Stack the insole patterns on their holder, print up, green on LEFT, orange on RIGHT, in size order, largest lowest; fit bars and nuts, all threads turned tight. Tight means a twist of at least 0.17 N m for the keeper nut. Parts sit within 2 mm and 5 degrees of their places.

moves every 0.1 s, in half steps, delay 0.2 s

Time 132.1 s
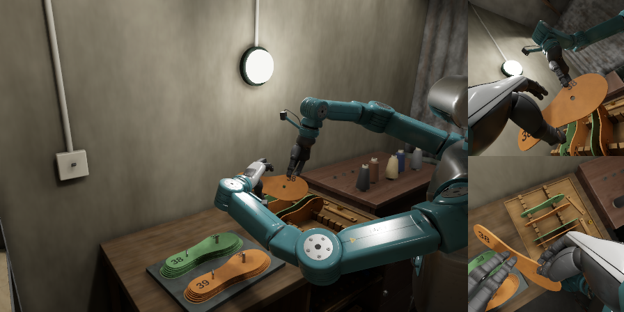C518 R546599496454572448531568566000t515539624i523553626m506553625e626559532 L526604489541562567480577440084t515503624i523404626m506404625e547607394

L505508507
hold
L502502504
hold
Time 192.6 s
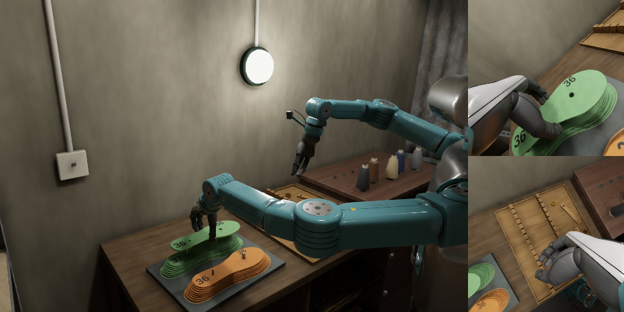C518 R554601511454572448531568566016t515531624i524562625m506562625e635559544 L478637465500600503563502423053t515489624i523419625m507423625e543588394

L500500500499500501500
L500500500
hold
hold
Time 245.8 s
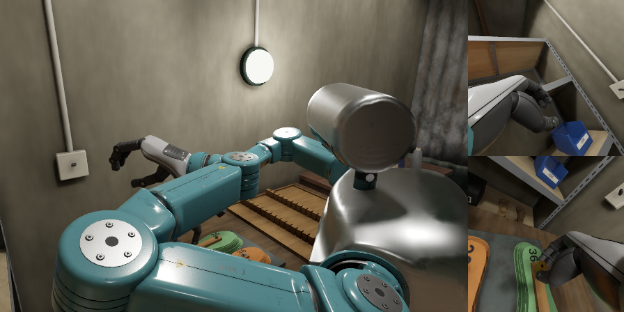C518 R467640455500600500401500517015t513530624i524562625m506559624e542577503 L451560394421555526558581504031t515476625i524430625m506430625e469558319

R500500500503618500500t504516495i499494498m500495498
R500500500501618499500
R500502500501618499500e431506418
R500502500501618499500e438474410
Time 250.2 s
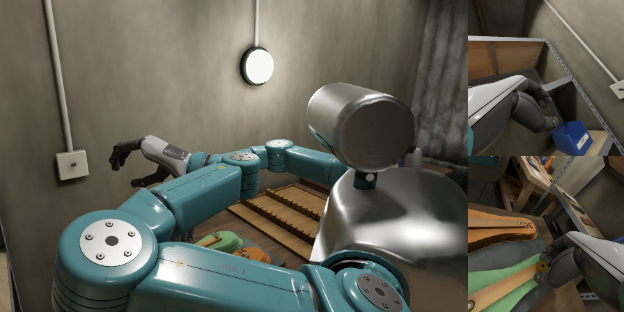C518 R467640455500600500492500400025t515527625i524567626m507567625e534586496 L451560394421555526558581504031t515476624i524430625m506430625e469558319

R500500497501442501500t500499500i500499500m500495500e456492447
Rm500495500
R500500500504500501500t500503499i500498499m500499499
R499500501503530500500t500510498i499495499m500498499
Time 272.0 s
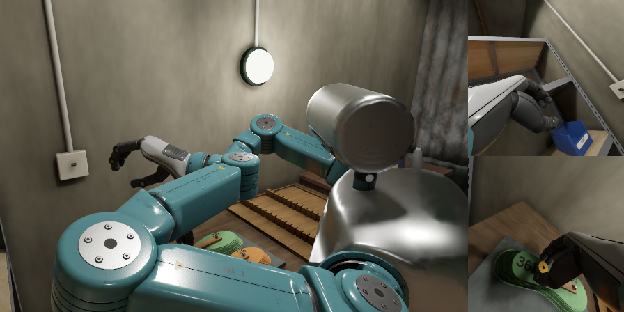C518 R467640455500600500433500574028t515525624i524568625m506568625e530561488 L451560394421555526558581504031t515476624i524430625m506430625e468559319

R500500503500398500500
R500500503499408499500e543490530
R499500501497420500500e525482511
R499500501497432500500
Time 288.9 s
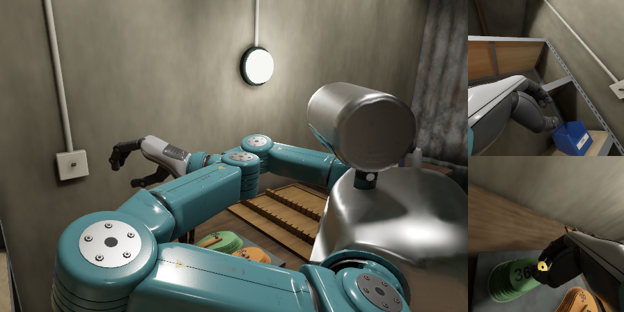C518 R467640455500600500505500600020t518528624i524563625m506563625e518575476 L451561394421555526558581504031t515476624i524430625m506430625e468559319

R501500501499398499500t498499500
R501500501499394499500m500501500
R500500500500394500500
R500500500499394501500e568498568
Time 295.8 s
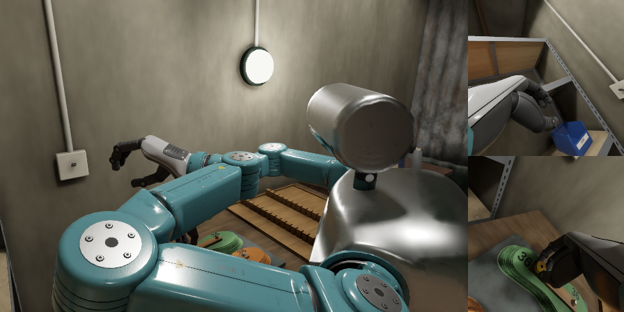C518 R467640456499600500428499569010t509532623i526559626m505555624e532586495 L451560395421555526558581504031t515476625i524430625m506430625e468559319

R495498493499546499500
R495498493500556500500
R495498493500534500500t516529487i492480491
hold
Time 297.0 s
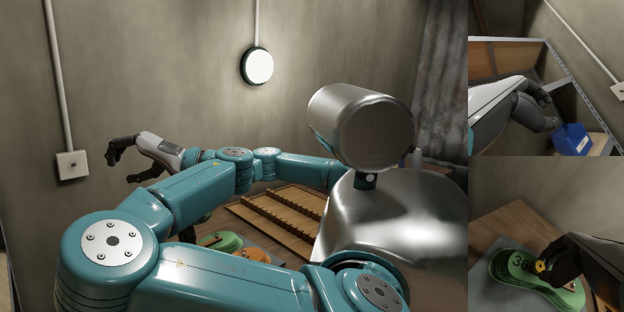C518 R467640456500600501453499588011t505532622i526560626m507557624e526588489 L445557399421556527559581504032t515476625i524430625m506430625e468558320

Rt502498500i501502500m500501500 L442432532501506501500e505484510
Rt506493501i500508500m500509500 L474438512503506503500e508478499
Rt509488502i499512500m500516500 L497454497e507484493
R499494499t510489502i498510500m499516500 L505472491501504501500
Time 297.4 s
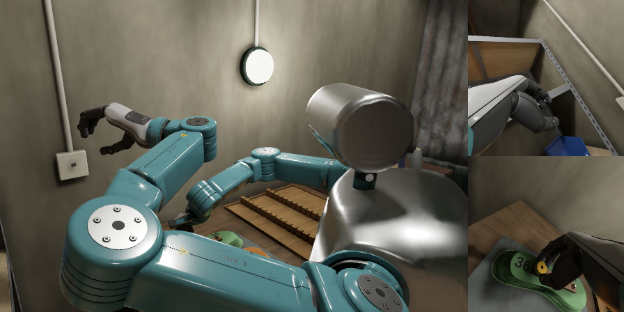C518 R467640455499600501453499588020t506528623i527563626m507562625e526588488 L432545407422555530559581503032t515476625i524430625m506430625e470555322

R500482500t505496501i497505500m499507500e500480503
R503464508m499500500e505458507
R511450523501496499500t500502500m500497500e518450522
R524452548503494497500t500502500e536458537
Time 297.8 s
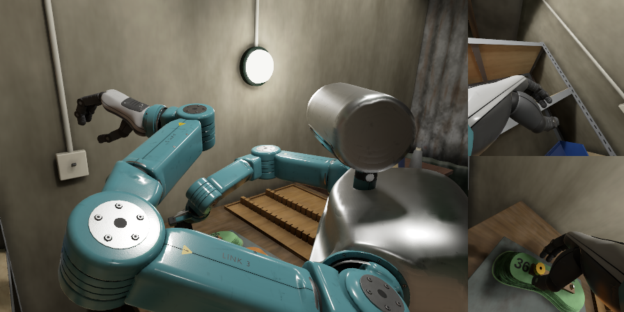C518 R467636456500600500452499588040t515519624i524573626m506575625e526584489 L433541405423555531558581502032t515476625i524430625m506430625e470554321

R540472578504490496500
R552490602504488496500
R558498613504486496500
R558500615504484496500
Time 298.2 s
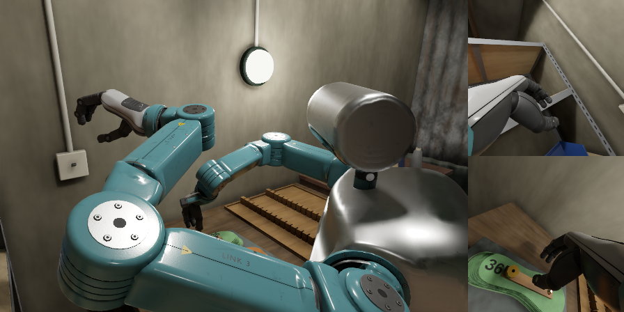C518 R475630471502600503446498584037t515521624i524573626m506573625e539578500 L433541405422555532558581502032t515476625i524430625m506430625e470554321

R558500615505484494500e614498555
R560500617505486494500e616500544
R560498617505486494500e615504533
R560498617505486494500e613508523
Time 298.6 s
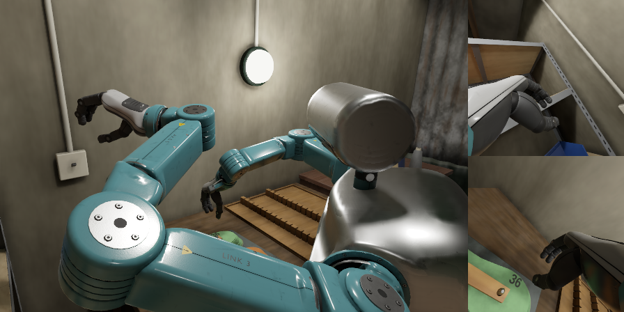C518 R488630496505600507437498578037t515521624i524573626m506573625e563579513 L433541406422555532558581502032t515476625i524430625m506430625e470554321

R560500617505486494500e604508512
R560500617507486495500e598510504
R560498617505486497500e591510497
R558500615504486496500
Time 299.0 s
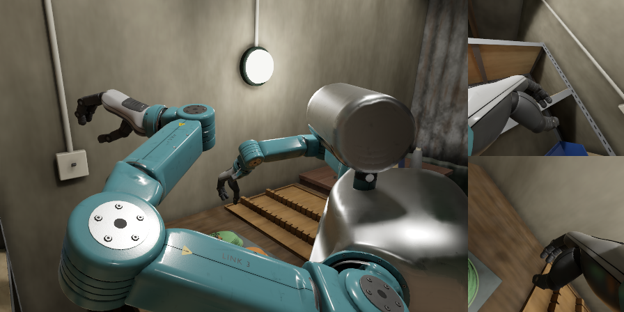C518 R501629521508599511429498570037t515521624i524573626m506573625e586580515 L433541406422555532558581502032t515476625i524430625m506430625e470554321

R555500610505486494500
R548500593505488497500
R534500567504490498500
R519500538
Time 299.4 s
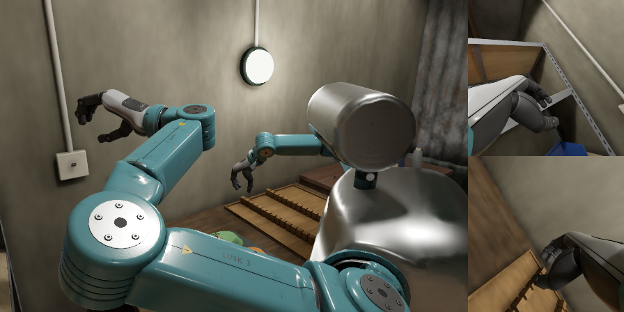C518 R513629544510598515422498563037t515521624i524573626m506573625e600582514 L433541406422555532558581502032t515476625i524430625m506430625e470554321

R508500515
R502500504501500499500
hold
hold
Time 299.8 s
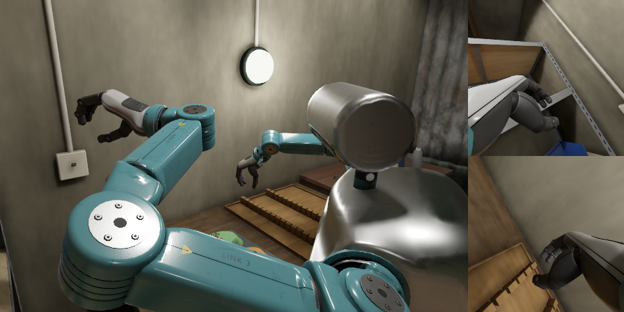C518 R515629549510598516421498561037t515521624i524573626m506573625e602582513 L433541406422555532558581502032t515476625i524430625m506430625e470554321

B500501497
B500505488
B501509475
B503514462
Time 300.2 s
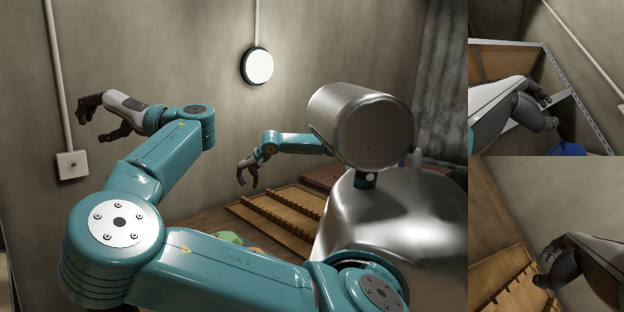C518 R518629549511598516422498562037t515521624i524573626m506573625e603582512 L433541407423555533558581501032t515476625i524430625m506430625e469554322

B504519451
B504523442
B504525435
B505526430
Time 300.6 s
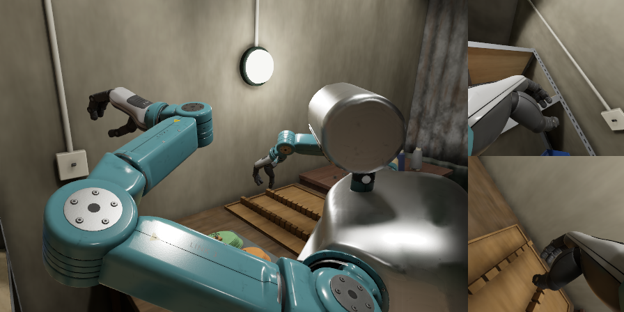C518 R539629550513598515432498573037t515521624i524573626m506573625e618582501 L434541422429555544558581493032t515476625i524430625m506430625e458554332

B505526428
B505526430
B505525434
B505522440
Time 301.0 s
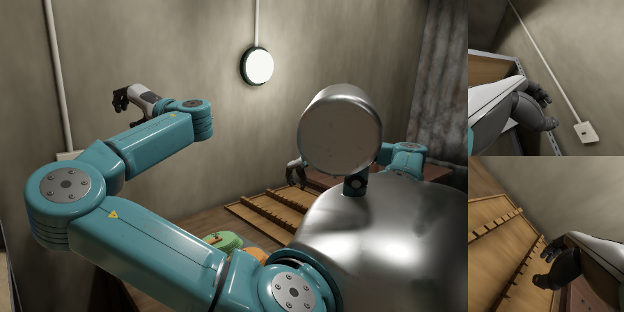C518 R571629545516598512449498586037t515521624i524573626m506573625e638582479 L441541443440555558555581480032t515476625i524430625m506430625e444554350

B504519449
B502515460
B501510472
B501505485
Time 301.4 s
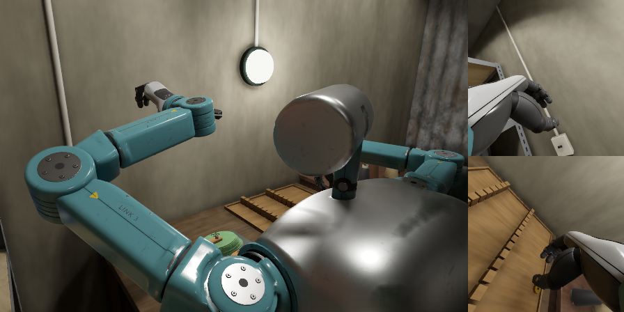C518 R593629536517598509464498593037t515521624i524573626m506573625e649582461 L448541457450555567551581472032t515476625i524430625m506430625e436554365

hold
hold
hold
hold
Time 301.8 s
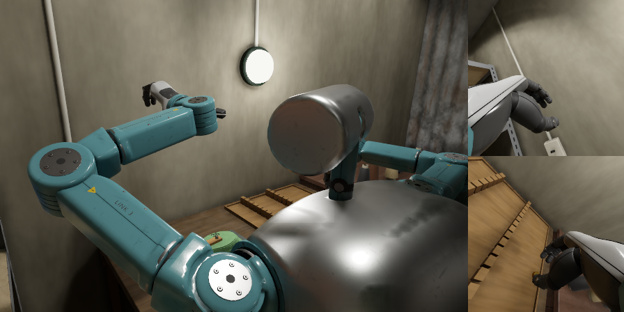C518 R597629535518598508466498594037t515521624i524573626m506573625e650582458 L450541459452555569550581470032t515476625i524430625m506430625e436554368

hold
hold
R506504508499496501500
R512510519496490504500
R523518537491480510500
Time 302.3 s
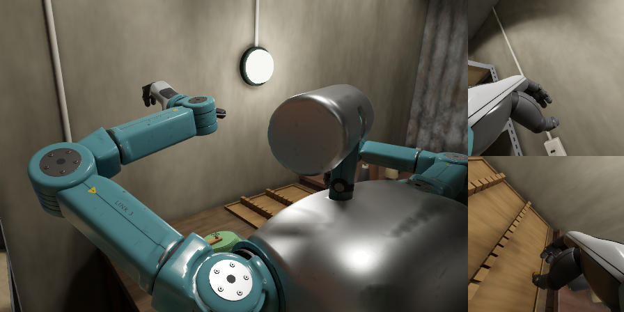C518 R597629535518598508466498594037t515521624i524573626m506573625e650582458 L450541459452555569550581470032t515476625i524430625m506430625e436554368

R531524552490470515500
R538528560490468518500
R536526559491470516500
R528518546494476513500
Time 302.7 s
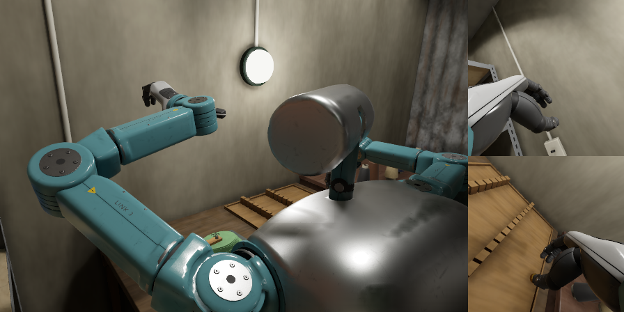C518 R602634543509600504451501587037t515521624i524573626m506573625e648583461 L450541459452555569550581470032t515476625i524430625m506430625e436554368

R517512529496484507500
R508506512
R502500504501498501500
hold
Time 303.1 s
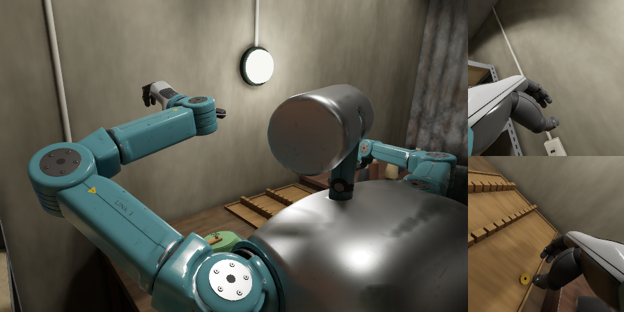C518 R607637552500600499438501579037t515521624i524573626m506573625e642584466 L450541459452555569550581470032t515476625i524430625m506430625e436554368

R501500499500500500500
R501504499
R504512496
R505524491
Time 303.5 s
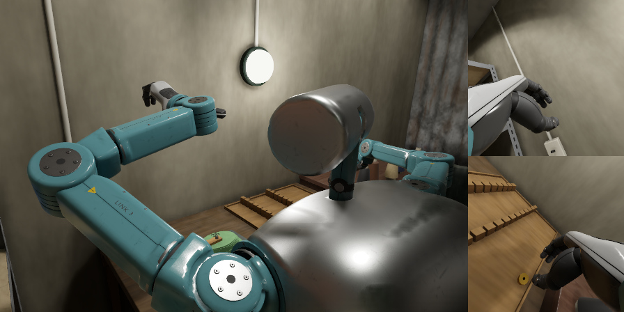C518 R607637552500600500438500578037t515521624i524573626m506573625e642584465 L450541459452555569550581470032t515476625i524430625m506430625e436554368

R506538484
R509548481
R506548487
R502540494t500502500i500496500m500498500
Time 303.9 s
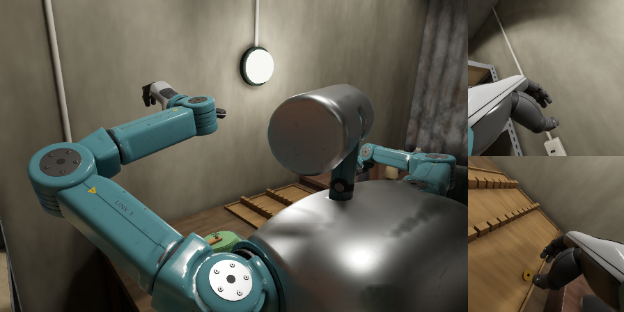C518 R608644549500600500438500578037t515521624i524573626m506573625e645585464 L450541459452555569550581470032t515476625i524430625m506430625e436554368

R500532497t500505500i500494500m500496500
R500526500i500494500m500496500
R500516500t500504500i500494500m500496500
Rt500504500i500494500m500496500
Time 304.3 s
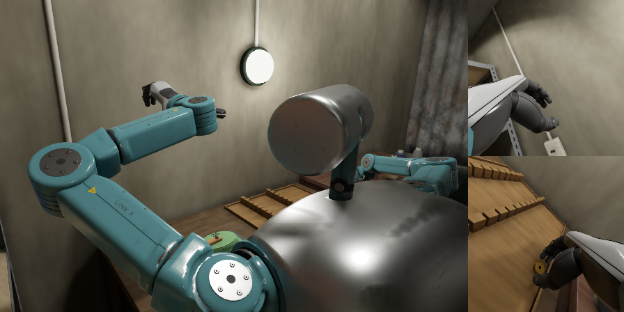C518 R609652548500600500438500578030t515524624i524568626m506570625e644587464 L450541459452555569550581470032t515476625i524430625m506430625e436554368

Rt500504500i500494499m500496500
Rt500504500i500493499m500496500
Rt500504500i500494500m500496500
Rt500499500i499500500m500496500
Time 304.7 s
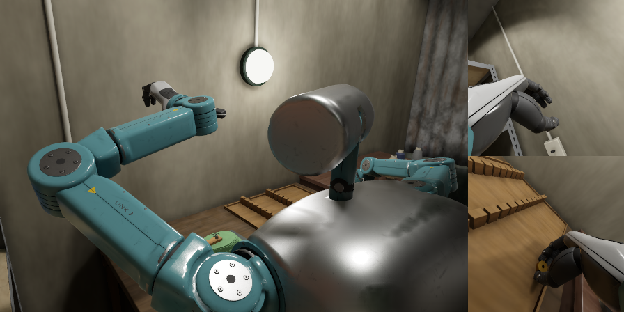C518 R609653548500600500438500578020t515528624i524562625m506565625e644587464 L450541459452555569550581470032t515476625i524430625m506430625e436554368

Rt500501500i499499500m501500500
Rt500508498i499496499m500498499
R500498500t501514496i499493498m500496498
R500484500t501515496m499495498
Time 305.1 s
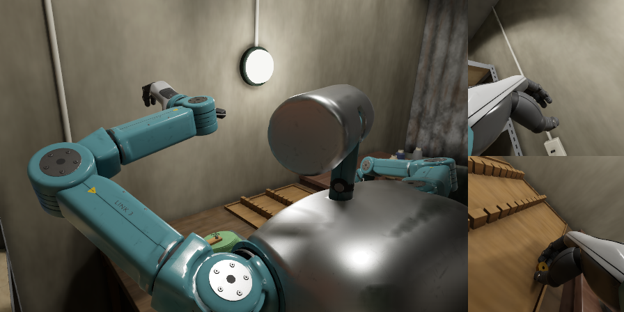C518 R609653548500600500438500578019t515528625i524560626m507563625e644587464 L450541459452555569550581470032t515476625i524430625m506430625e436554368

R499468499500498500500t502514496i499492497m499493497
R488450489500490500500
R473442476500480500500t501514496
R449454452500462500500
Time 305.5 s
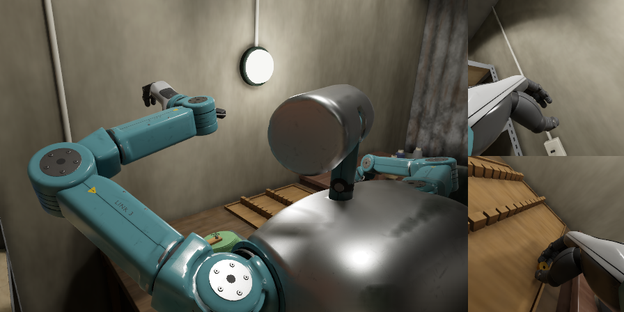C518 R609648548500600500437500577015t515531624i524558625m506563625e645586463 L450541459452555569550581470032t515476625i524430625m506430625e436554368

R428472431500446500500t502515496
R413482417500436500500t502516495
R408482411497430500500
R405482408497428500500i498492497e487492515
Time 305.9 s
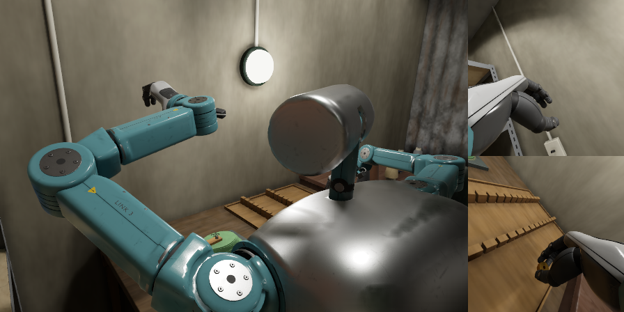C518 R596640536500600501416500555015t515531624i524558625m506563625e648584461 L450541459452555569550581470032t515476625i524430625m506430625e436554368

R404480410499428501500
R404478410499428501500
R405482408497428500500
R405484408497428500500
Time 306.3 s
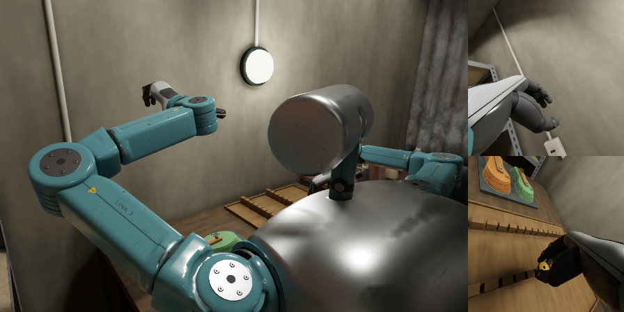C518 R576636517500600501400500505014t515531624i524558625m506563625e644583464 L450541459452555569550581470032t515476625i524430625m506430625e436554368

R404484410499428501500
R404486410499430501500e428494543
R404490410497430500500e418492542
R407492409499430501500e406496540
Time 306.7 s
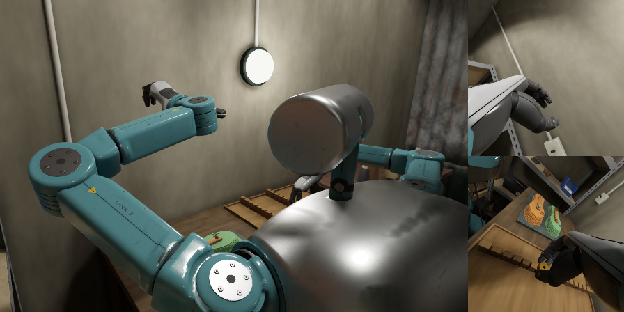C518 R556632498500600501411500454014t515531624i524558625m506563625e632583472 L450541459452555569550581470032t515476625i524430625m506430625e436554368

R407496409500430500500e397500535
R407498409500430500500e380500530
R405502411499430499500e369502521
R405504411499430501500e362504508
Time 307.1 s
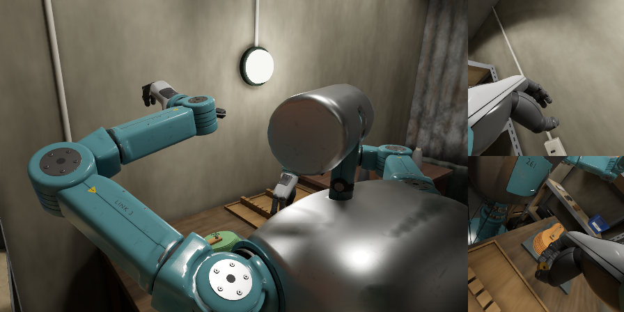C518 R536631479500600501446501416014t515531624i524558625m506563625e609582480 L450541459452555569550581470032t515476625i524430625m506430625e436554368

R407506409499430501500e356504493
R407506409499430501500e351504478
R407506409500430500500e346504460
R407506409500430500500e345502440
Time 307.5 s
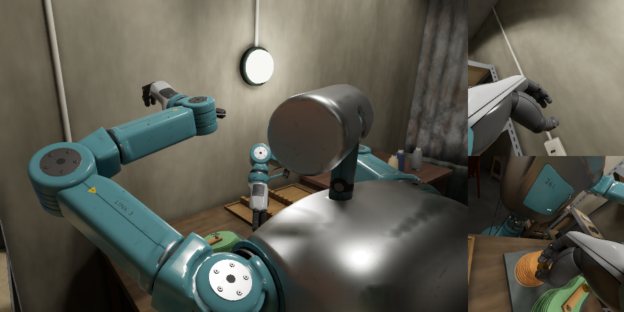C518 R516632460500600500496500400014t515531624i524558625m506563625e579583480 L450541459452555569550581470032t515476625i524430625m506430625e436554368

R407504409500430503500e349500420
R414508416500436503500e365502408
R426514427501446501500e386504402
R449518452501462501500
